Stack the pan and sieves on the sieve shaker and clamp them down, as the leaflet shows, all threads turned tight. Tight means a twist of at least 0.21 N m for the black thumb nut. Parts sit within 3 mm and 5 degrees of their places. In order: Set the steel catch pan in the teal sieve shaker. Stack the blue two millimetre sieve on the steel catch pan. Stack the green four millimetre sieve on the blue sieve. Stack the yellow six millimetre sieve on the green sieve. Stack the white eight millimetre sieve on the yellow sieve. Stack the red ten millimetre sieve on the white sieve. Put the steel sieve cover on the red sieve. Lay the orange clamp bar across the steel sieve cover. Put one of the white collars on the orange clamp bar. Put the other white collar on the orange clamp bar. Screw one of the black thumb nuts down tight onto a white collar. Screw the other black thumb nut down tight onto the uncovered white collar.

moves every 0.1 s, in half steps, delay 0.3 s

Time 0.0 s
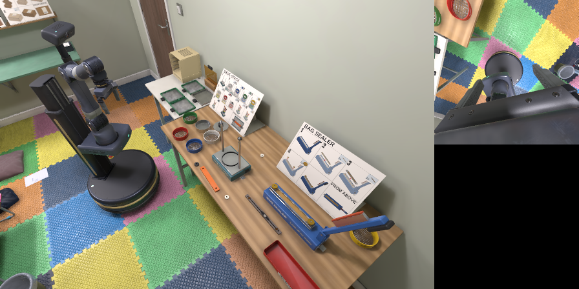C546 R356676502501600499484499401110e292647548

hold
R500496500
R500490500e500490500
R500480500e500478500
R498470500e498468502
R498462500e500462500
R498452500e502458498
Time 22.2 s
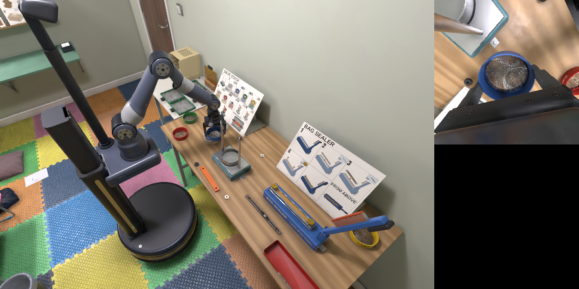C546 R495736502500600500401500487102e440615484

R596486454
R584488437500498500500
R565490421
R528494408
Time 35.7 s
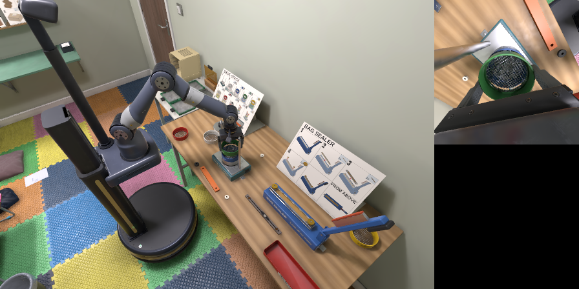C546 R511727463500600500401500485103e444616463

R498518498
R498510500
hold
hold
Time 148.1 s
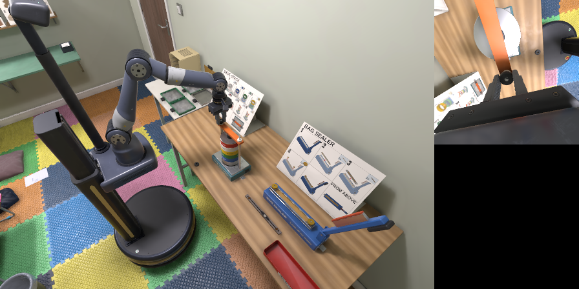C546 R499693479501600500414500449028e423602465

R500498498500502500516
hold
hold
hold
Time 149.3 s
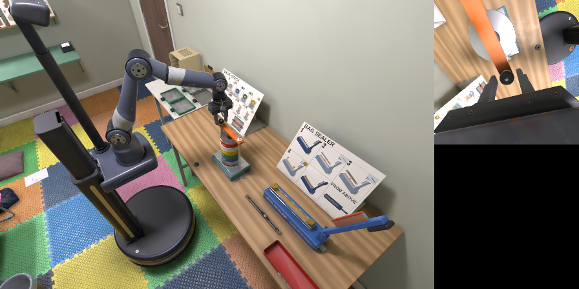C546 R499693479500600500411500455044e423602465

R460486517500482500506
R444514517500476500500
R437540513500470500500
R440558501502468500500
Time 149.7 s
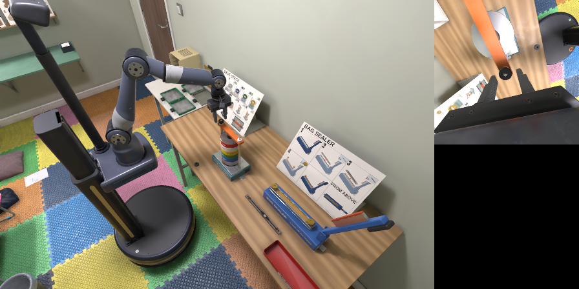C546 R496688481501600500413501450044e418600465

R449566492502468500500
R455570484500468502500
R459572482500466500500
R464572479500466500500
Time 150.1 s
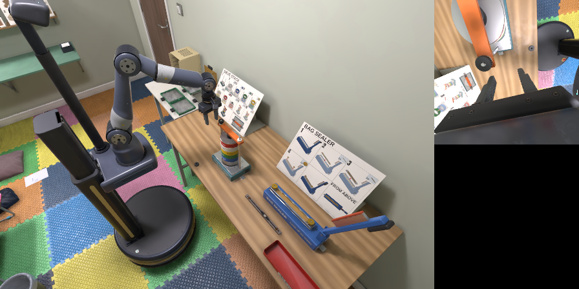C546 R484698482502600501426501433050e413597465

R466572477500466500500
R468570477500468500500
R468570475500468500500
R468572475500466500500
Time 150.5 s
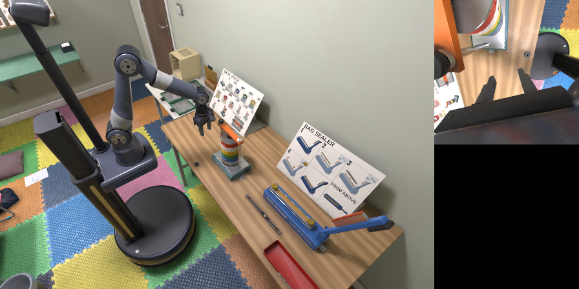C546 R476714479501600500445501416050e416599465

R470572475500468500500
R470574475500468500500
R468572473500468500500
R470568475500470498500
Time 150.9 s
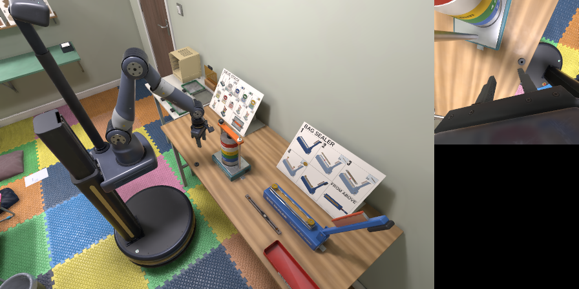C546 R470728474501600501465501406050e421601464

R472564477500474498500
R475552482500480500500
R481538486500484500500
R489524491500490500500
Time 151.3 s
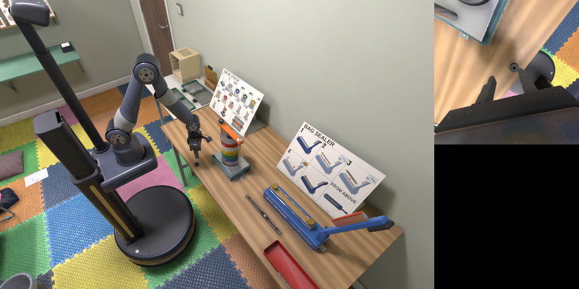C546 R463745468501600501490501400050e433609463

R492514495
hold
hold
hold
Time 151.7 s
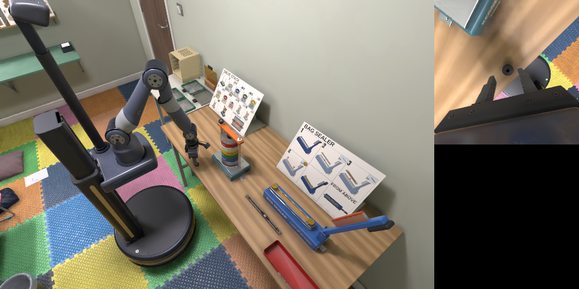C546 R460753466501600501501501400050e438613463

R500518498498498500500
R500538496
R502540498500500500500
R500530500
R498516500
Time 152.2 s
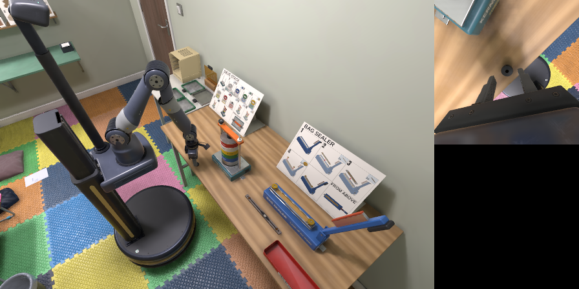C546 R460756465501600500501500400050e441617463

hold
hold
R500498500500500500467
hold
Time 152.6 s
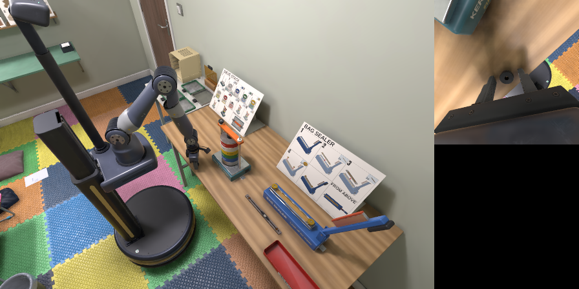C546 R460762465501600500501500400050e445620463

hold
hold
hold
hold
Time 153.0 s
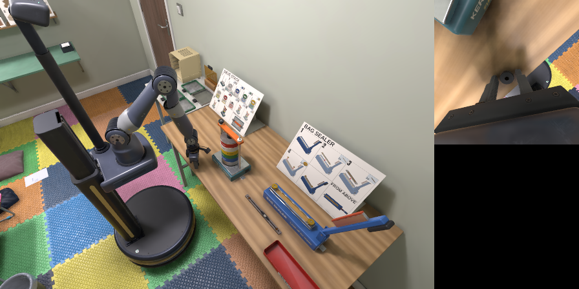C546 R460762465501600500501500400035e445620463

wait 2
R500484498500498500500
R502466498500496500500
R508450495500488500500
R517438491500480500500
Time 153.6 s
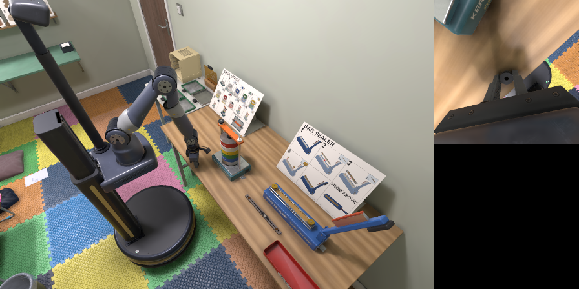C546 R460762465501600500501500400027e445620463

R527428486500472500500
R535426485500468500500
R540426483500468500500
R540428483500468500500
